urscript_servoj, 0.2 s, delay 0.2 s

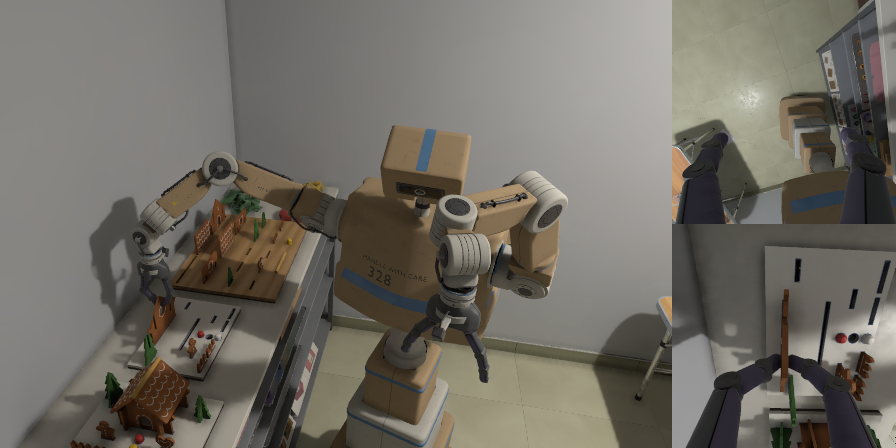R joints -34 127 -19 76 -34 42 -2, 305 -657 121, 2 2 -100, -29 96 1, 1, tips 0 -9 145, 0 9 146. L joints 155 -1 -145 73 -67 76 -124, 399 187 400, 0 0 -100, 0 -100 0, 126, tips 0 75 146, 0 -74 147. Torso joints 538. Base. Camera 1103 314 1094, -76 -39 -51, -47 88 3
servoj([-0.5961, 2.2166, -0.3247, 1.3283, -0.5928, 0.7302, -0.0264]) # right
rq_move(252) # right
set_thumb([0.000, -0.009, 0.145]) # right
set_index([0.000, 0.009, 0.146]) # right
servoj([2.7122, -0.0259, -2.5372, 1.2811, -1.1755, 1.3258, -2.1697]) # left
rq_move(0) # left
set_thumb([0.000, 0.075, 0.146]) # left
set_index([0.000, -0.074, 0.147]) # left
set_torso([0.538])
set_base([0.000, 0.000, 0.0000])

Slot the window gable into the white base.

servoj([-0.6174, 2.2208, -0.3141, 1.3223, -0.5888, 0.7283, -0.0247]) # right
rq_move(255) # right
set_thumb([0.000, 0.002, 0.140]) # right
set_index([0.000, -0.007, 0.138]) # right
servoj([2.7127, -0.0256, -2.5364, 1.2820, -1.1760, 1.3256, -2.1693]) # left
